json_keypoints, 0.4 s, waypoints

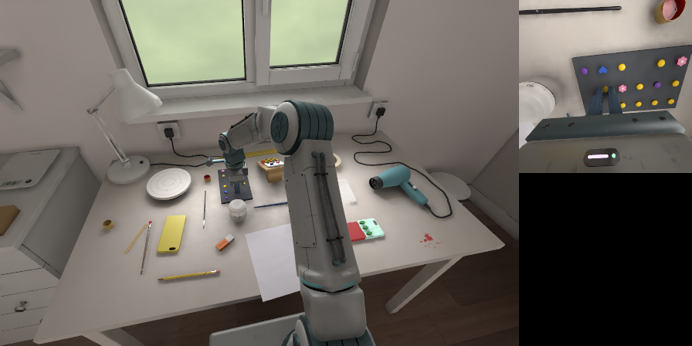R 631 99 771, 0 0 -100, 100 -1 0, 10. Base. Head -11 42. Camera 5 134 1421, 72 -14 -67, -20 -98 0
{"arm": {"points": [631.2, 98.7, 891.1, 616.1, 98.6, 771.1, 645.9, 98.4, 771.0]}, "base": [0.0, 0.0, 0.000], "head": [-0.197, 0.740]}

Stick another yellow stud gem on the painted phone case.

{"arm": {"points": [631.1, 98.7, 890.9, 618.5, 98.7, 770.9, 643.5, 98.5, 770.9]}}
